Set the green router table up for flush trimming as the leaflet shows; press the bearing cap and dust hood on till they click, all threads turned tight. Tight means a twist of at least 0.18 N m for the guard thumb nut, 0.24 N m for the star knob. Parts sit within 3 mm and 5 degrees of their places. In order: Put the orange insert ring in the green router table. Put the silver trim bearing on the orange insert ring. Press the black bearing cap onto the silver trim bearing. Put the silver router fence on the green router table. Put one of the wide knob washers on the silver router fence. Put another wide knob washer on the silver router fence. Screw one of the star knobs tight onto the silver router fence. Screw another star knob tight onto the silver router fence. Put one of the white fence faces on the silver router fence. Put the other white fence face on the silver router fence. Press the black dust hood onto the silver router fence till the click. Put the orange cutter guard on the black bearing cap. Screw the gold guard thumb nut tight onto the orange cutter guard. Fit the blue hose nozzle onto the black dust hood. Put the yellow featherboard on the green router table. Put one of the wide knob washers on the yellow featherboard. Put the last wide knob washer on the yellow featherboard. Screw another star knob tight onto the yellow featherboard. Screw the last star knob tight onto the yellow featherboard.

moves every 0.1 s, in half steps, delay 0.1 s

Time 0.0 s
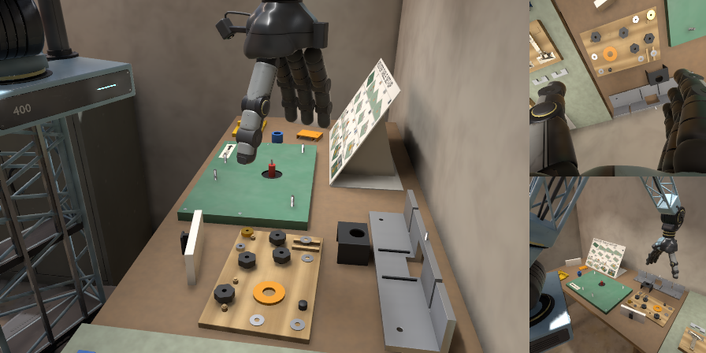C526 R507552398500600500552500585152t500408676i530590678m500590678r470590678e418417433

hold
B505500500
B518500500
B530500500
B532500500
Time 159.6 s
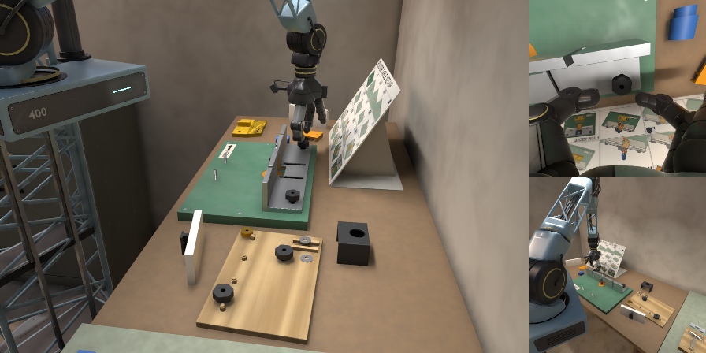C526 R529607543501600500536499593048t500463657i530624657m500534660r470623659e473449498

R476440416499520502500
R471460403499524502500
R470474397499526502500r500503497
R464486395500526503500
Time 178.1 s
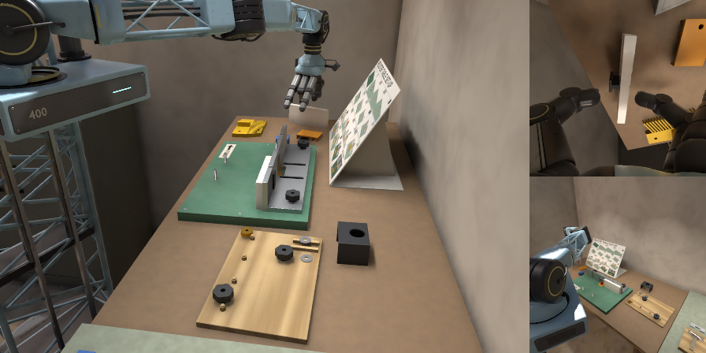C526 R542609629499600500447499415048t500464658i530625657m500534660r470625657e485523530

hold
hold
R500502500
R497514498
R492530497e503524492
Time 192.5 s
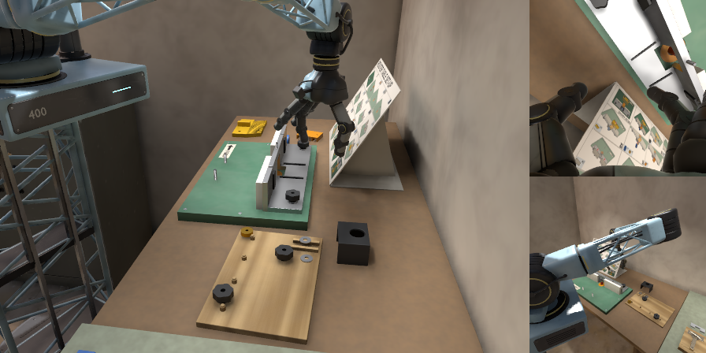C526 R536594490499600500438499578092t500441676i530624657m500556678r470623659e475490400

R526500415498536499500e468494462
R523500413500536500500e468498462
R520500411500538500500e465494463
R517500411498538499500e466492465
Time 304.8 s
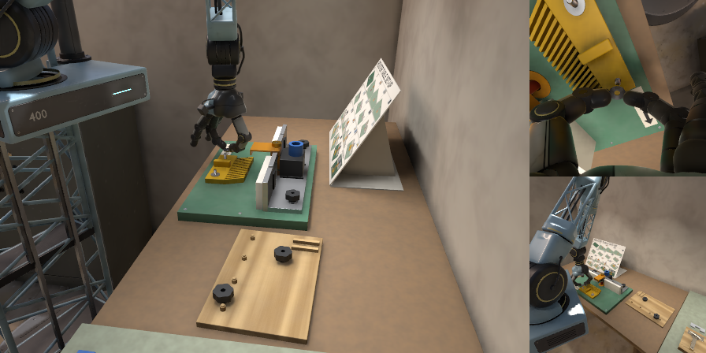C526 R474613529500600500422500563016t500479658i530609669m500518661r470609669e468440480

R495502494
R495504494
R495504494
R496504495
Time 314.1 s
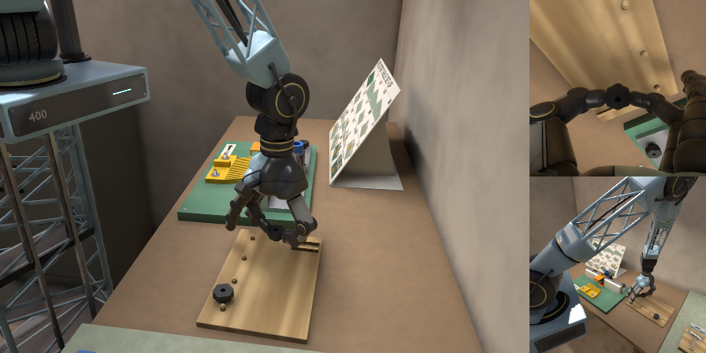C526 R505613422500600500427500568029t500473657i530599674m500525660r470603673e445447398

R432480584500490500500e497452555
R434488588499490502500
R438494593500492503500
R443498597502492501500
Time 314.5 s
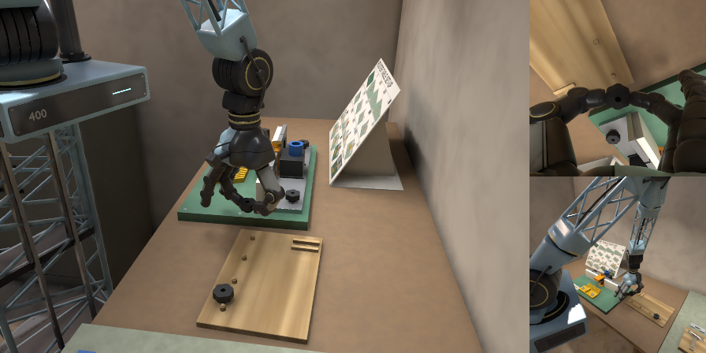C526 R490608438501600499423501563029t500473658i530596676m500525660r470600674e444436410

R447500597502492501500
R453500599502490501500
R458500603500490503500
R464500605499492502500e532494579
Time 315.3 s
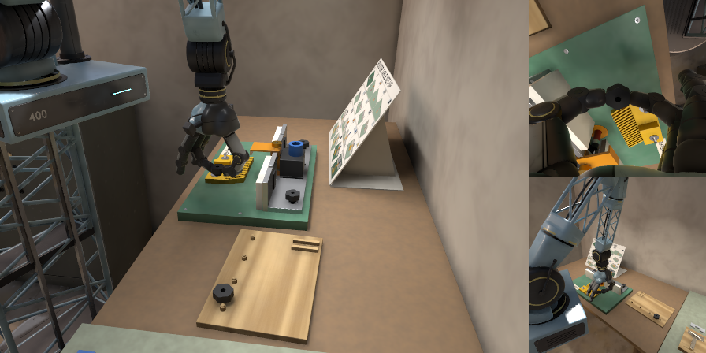C526 R472608482501600500415501553029t500473658i530596676m500525660r470600675e455429446

R491512592500494500500
R494518567502494501500
R498518538
R499510514
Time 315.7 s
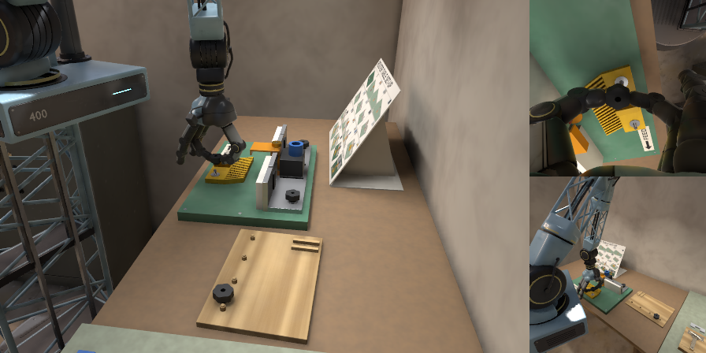C526 R469610501501600499413501549029t500473658i530596676m500525660r470600674e462433459

hold
hold
hold
hold
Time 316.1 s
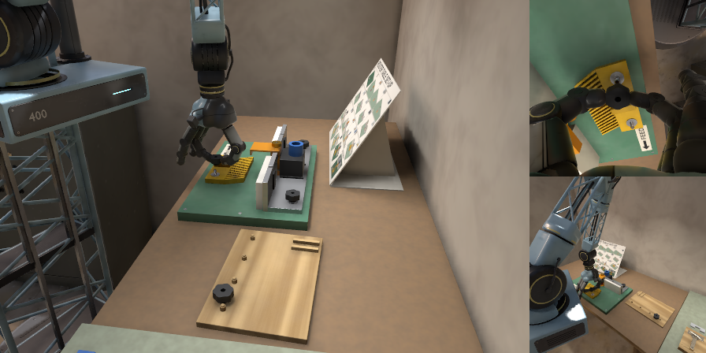C526 R469611503500600500412500548029t500473658i530596676m500525660r470600675e463434461

hold
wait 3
R499500494
R497502490
R496504492
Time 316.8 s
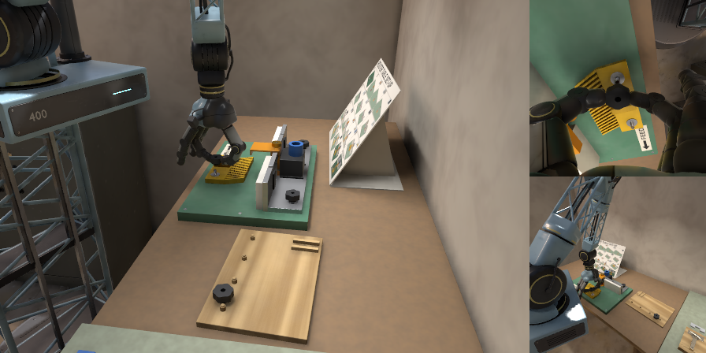C526 R469611502500600500412500548029t500473658i530596676m500525660r470600675e463434460

R496504492
R496506492
R497508493
R498510496
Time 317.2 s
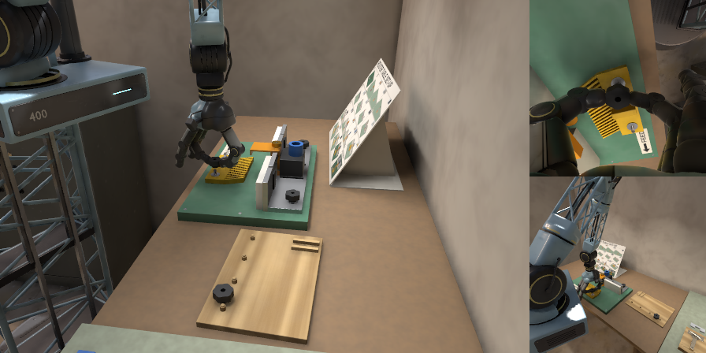C526 R468612501500600500412500548029t500473658i530596676m500525660r470600675e463435460

R500510500
R500510500
R500510500
R500510500
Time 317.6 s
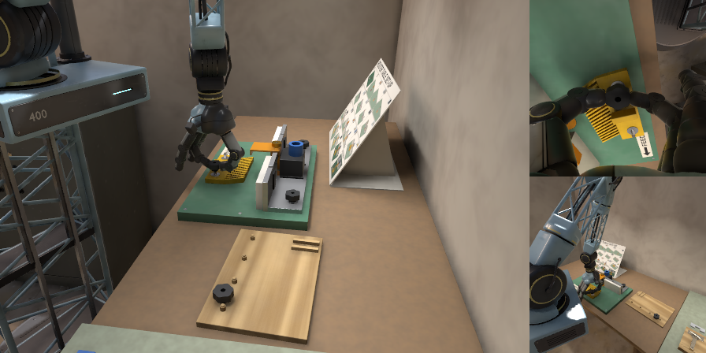C526 R468615500500600500412500548029t500473658i530596676m500525660r470600675e465436461

R500506500
hold
hold
hold
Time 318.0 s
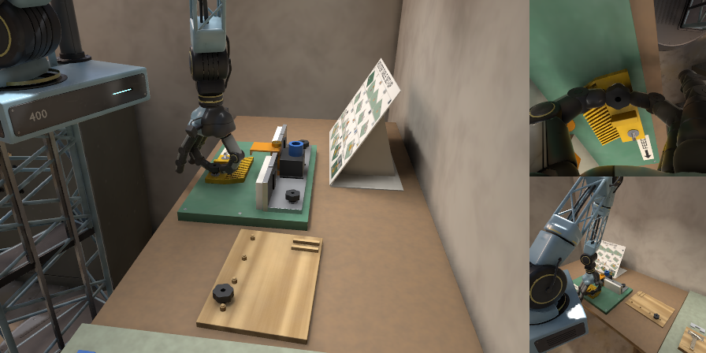C526 R468616500500600500412500548029t500473658i530596676m500525660r470600675e467438461

R500500500t500502499m500496498
Rt500500499m500499500
Rt500499500m500501500
Rt500499500
Rt500499500m500501500
Rt500498500m500501500
Rt500496500m500503500
Rm500503500
Rt500498500i500504498r500503498
Ri500516491m500501500r500513492
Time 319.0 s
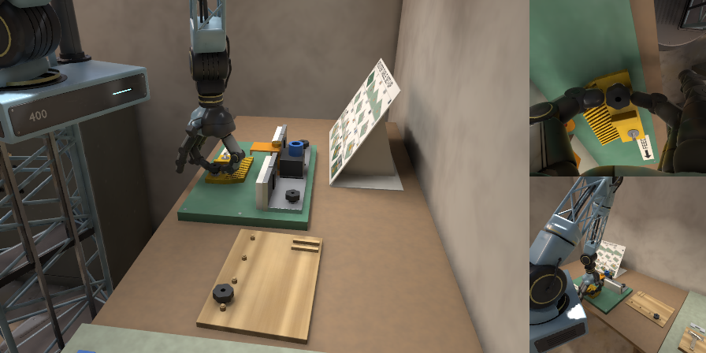C526 R468616500500600500412500548037t500469658i530596676m500529660r470600674e467438461

R493500503i500517490r500514491
R484502506i500516490r500514490
R474502499i500515489r500511491
R464500479t500501500r500510492
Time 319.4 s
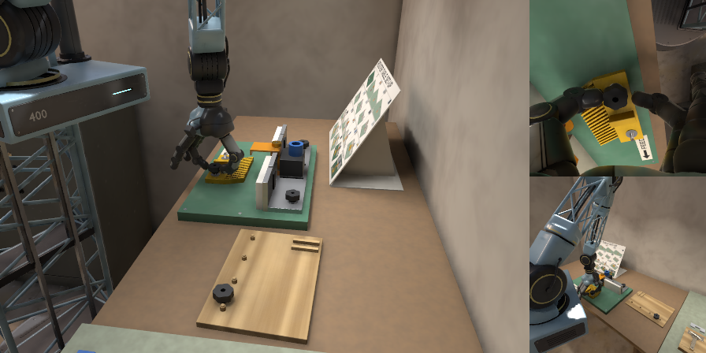C526 R467616501501600500412500548039t500467658i530612667m500530660r470613666e467438462

R478500465
R519500460t500506499
R546500481
R538500520t500502500i500502498r500501499
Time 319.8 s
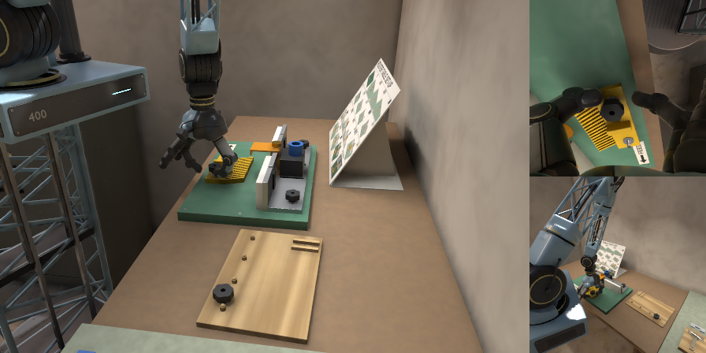C526 R465617495501600500412500548039t500467658i530622659m500530660r470623658e466437459

R527500544
R537500548t500499500m500496499
R520502544m500493498
R476500540m500492498
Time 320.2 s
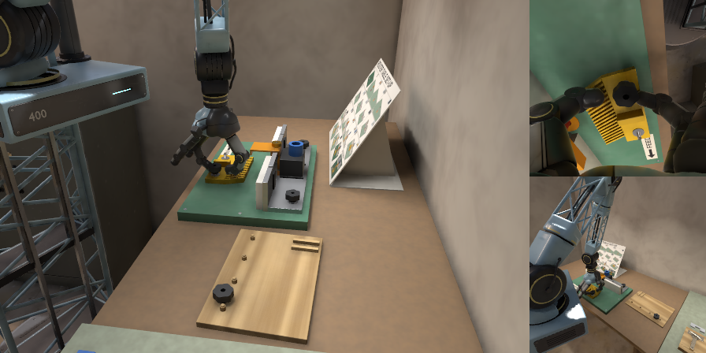C526 R472617501500600500412500548042t500469658i530624658m500535662r470624657e467438463

R452498519m500496499
R461498482500500500500m500499500
R471500455m500501500
R461502448t500503499
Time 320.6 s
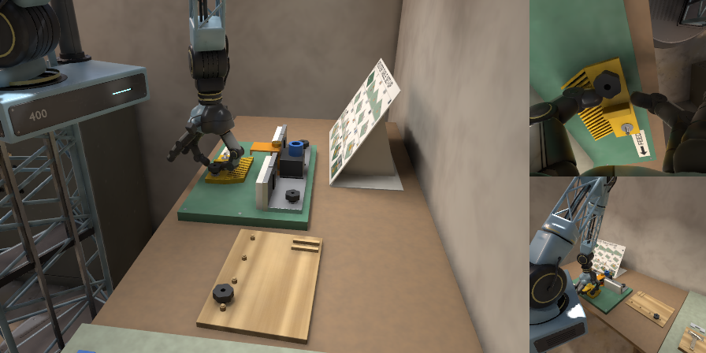C526 R467617505501600500412501548039t500466659i530624657m500528660r470624657e466437468

R477500456t500506498
R522500459t500507498m500501500
R547500479
R537500517t500501500
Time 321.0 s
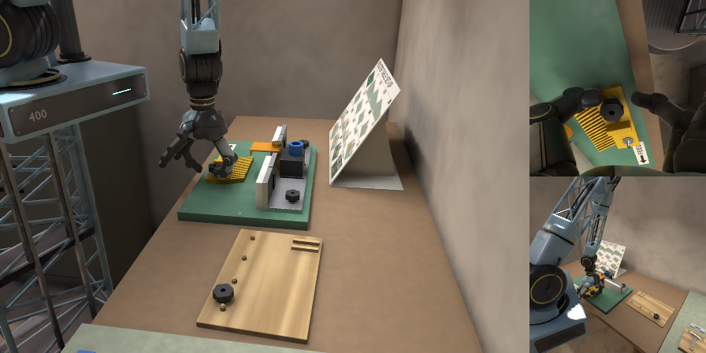C526 R465617495500600500412500548037t500468658i530624657m500529660r470624657e465436463

R526500546
R537500551
R522502545t500499500m500494499
R476500540m500493498
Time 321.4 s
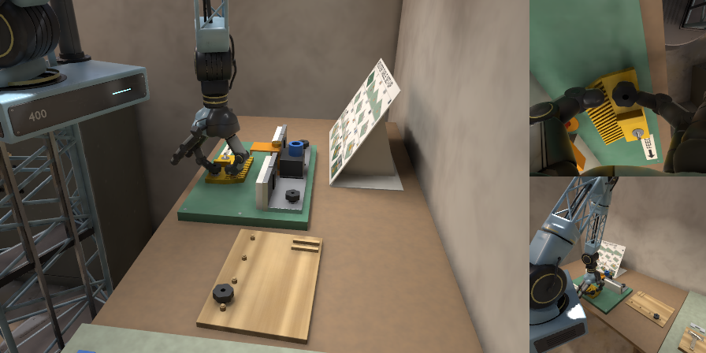C526 R472617501500600500412500548041t500469658i530624657m500534661r470624657e466437466

R450500521m500496499
R461498482i500501500m500499500
R474500454m500501500
R463500446
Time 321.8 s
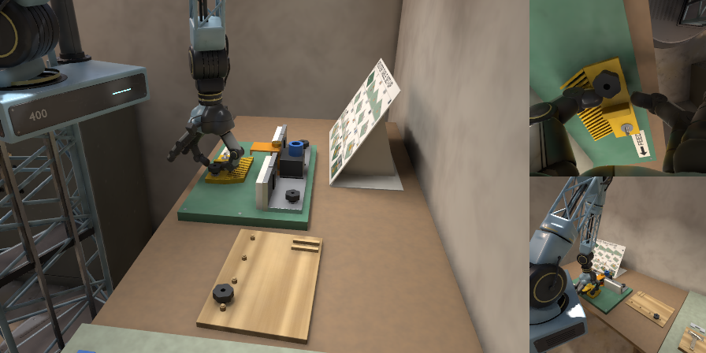C526 R467617505501600500412501548039t500466658i530625657m500528660r470624657e465436473

R477500454t500505499
R521500461t500507499i500501499
R546502481
R538502520t500501500
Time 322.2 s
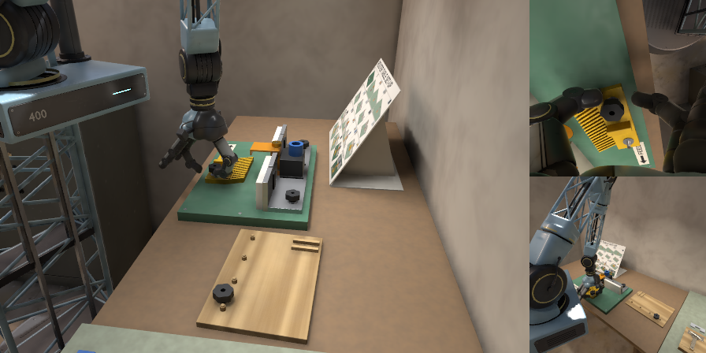C526 R465617495500600500412500548038t500468658i530623658m500529660r470624657e464435467

R528500543
R538500550m500497500
R520500544t500499500m500494499
R476500540m500493499
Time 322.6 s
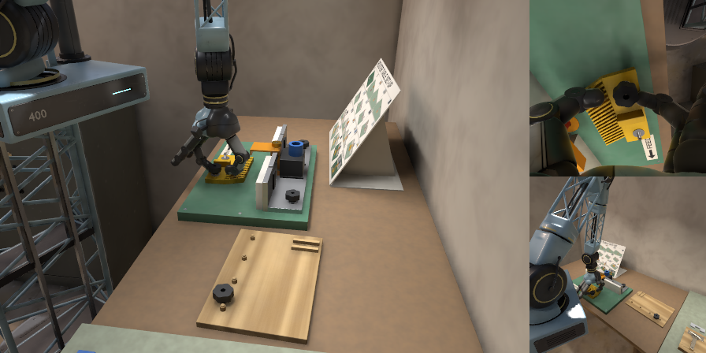C526 R472617501500600500412500548042t500469658i530623658m500535661r470624657e465436471

R452498519
R460498484m500499500
R471500455m500501500
R461502445
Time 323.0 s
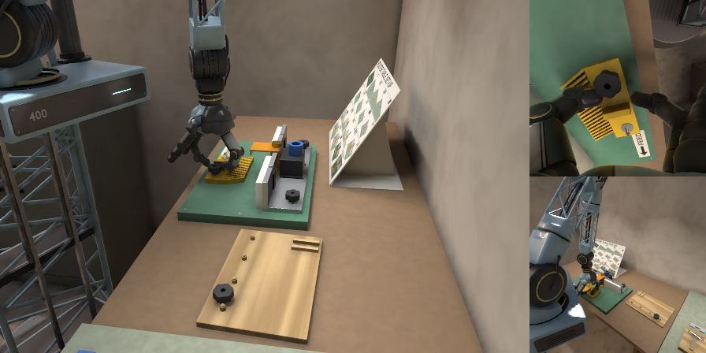C526 R467617505501600500412501548039t500466659i530623658m500528660r470624657e463435478

R477500454t500506499e500498473
R521500461t500507498e493492510
R547500482t500504499e491494533
R539502521t500501500e501502523
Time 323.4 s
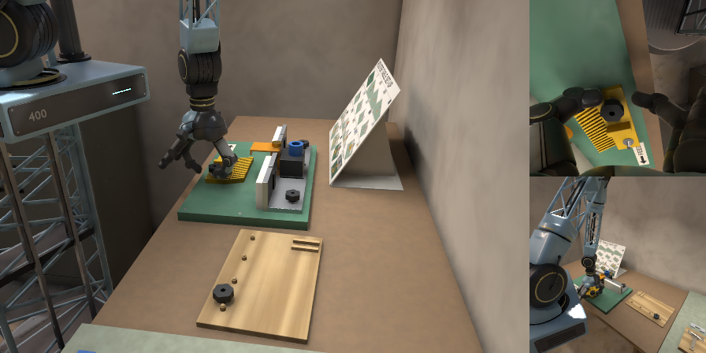C526 R465617495500600500412500548038t500468658i530623658m500529660r470624657e463433475

R528502543t500499500e510510500
R538500547
R520500544m500493499
R475500541m500492498e500502527
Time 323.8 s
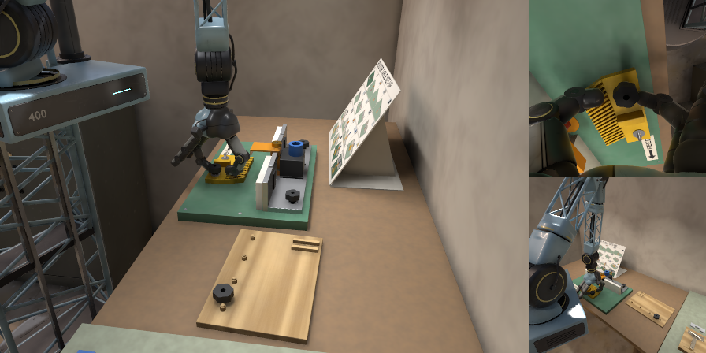C526 R472617501500600500412500548043t500469658i530623658m500535661r470624657e464435476

R450500521m500496499e495496528
R461500482m500499500e492494504
R474500454m500501500e496494478
R463500446t500503500
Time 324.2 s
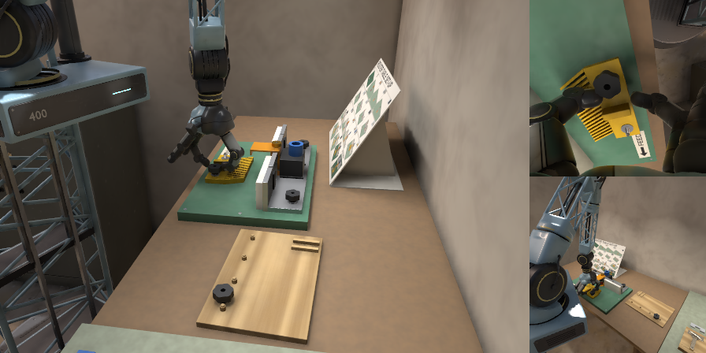C526 R467617505501600500412501548039t500466658i530623659m500528660r470624657e463435480

R477500454
R521500461t500507499
R546500481t500504499
R539500521t500501499e497500535
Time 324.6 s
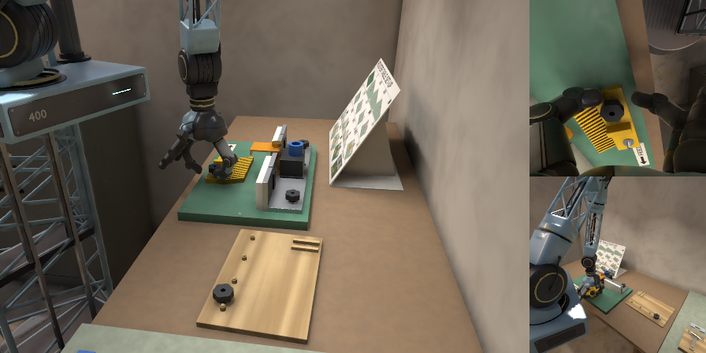C526 R465617495500600500412500548038t500468658i530623659m500529660r470624657e463434474

R529500545e508510506
R538500547t500499500
R520500541m500494499
R476500540m500493498e500502527
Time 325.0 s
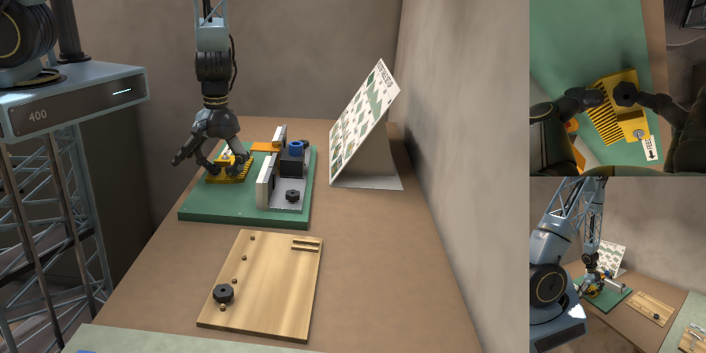C526 R472617501500600500412500548042t500469658i530623659m500534661r470624657e464435477

R452500519m500496499e495496528
R461500482m500499500e494494505
R473500456m500501500
R461500448
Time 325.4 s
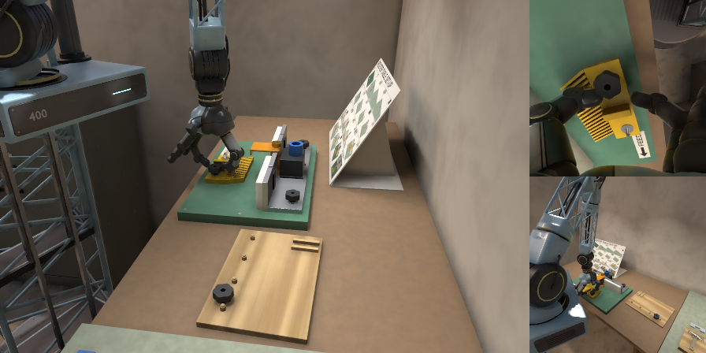C526 R467617505501600500412501548039t500466658i530623659m500528660r470624657e463435480

R477500454t500506499
R522500459t500507498
R547500482
R539500521t500501500e495498541
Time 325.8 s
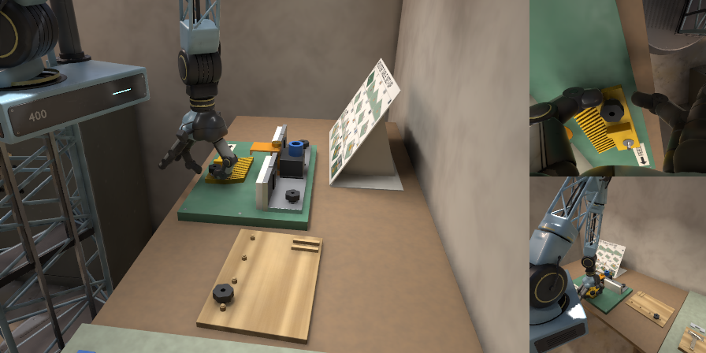C526 R465617494500600500412500548038t500468658i530623659m500529660r470624657e463434474

R529500545e509508509
R538500547m500497500e516514484
R520502544t500499500m500493499e510510503
R475500541m500492499e499502526
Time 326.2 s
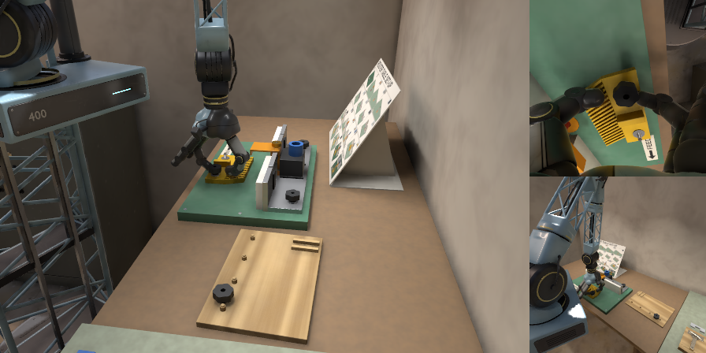C526 R472617501500600500412500548042t500469658i530623659m500535661r470624657e464435478

R450498518m500496499e492496529
R461498482m500499500
R474500454m500501500
R461502448
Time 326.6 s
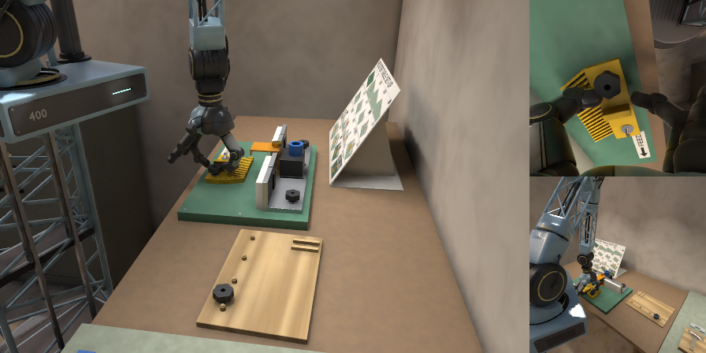C526 R467617505501600500412501548039t500466658i530623659m500528660r470624657e463434482

R476500455t500506499
R518500461m500501500
R544500470e487490542
R531500485t500501500
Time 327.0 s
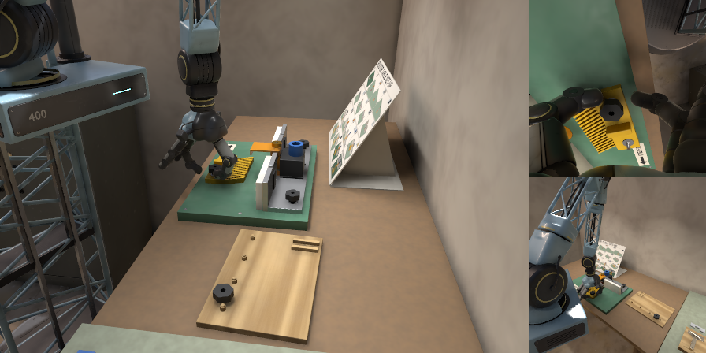C526 R465617495500600500412500548037t500468658i530623659m500529660r470624657e463434474

hold
hold
hold
R506500519
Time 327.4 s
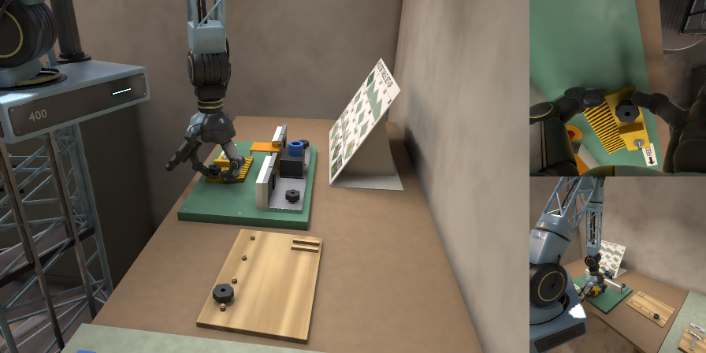C526 R469617493500600500412500548037t500469658i530623659m500529660r470624657e462433480

R515500538t500499500
R528500550498500499500
R539502548m500495499
R508502540m500492498e513512482
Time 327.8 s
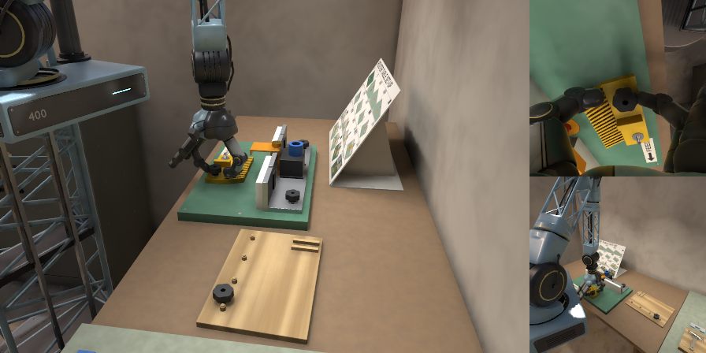C526 R471617499501600499412501548044t500469658i530623659m500536662r470624657e462434483

R463500538m500492498e499502514
R450498511m500496499e497498508
R468498472m500499500
R473500449m500501501
